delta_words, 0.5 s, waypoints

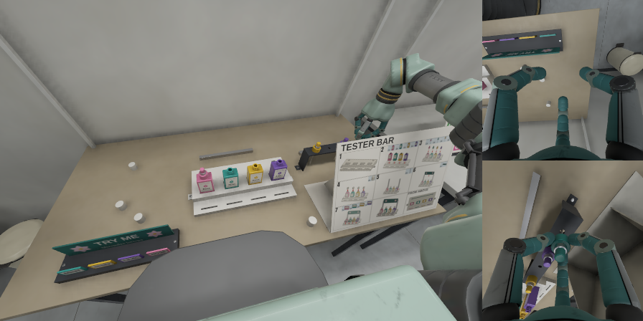R 475 430 526, 0 100 0, 21 0 -98, 24, tips 0 -22 146, 15 9 146, -18 11 146. L -514 297 129, 0 100 -1, -80 0 -60, 58, tips 0 37 147, 32 -18 146, -33 -18 147. Base. Head -12 48. Camera 1396, 0 74 67, 100 0 0

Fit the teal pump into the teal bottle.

R left 1 up 68 away 1 tipaway 0 close 15t500508497i490494495m510494495 L right 0 open 1t500500499i501501500m499500500 B500500500
